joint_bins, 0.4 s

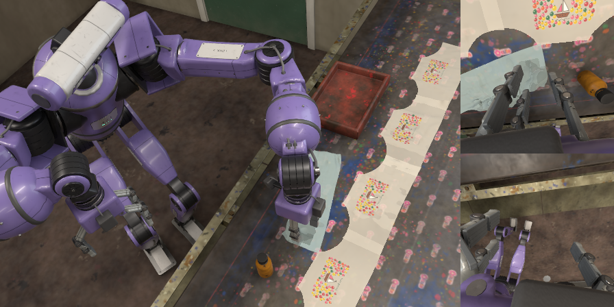R joints 128 83 -69 123 -69 97 -109, 482 -155 221, 0 0 -100, 0 -100 0, 128. L joints 113 67 -74 81 94 -88 64, 694 211 76, -1 0 -100, 41 -91 0, 44. Torso joints 302. Camera 1105 -122 1086, -56 27 -78, 61 78 -17

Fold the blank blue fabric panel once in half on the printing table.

128 128 128 128 128 128 128 255 128 125 128 125 127 128 129 88 128
